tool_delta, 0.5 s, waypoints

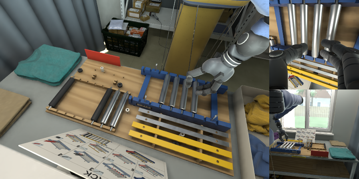R 276 500 378, -30 95 9, 90 31 -30, 32, tips 0 -28 177, 15 27 178, -15 27 178. Base. Camera 653, 0 81 59, 100 0 0

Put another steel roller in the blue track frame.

R433316553467500500499t500500500i500499500m500500500 B500500501
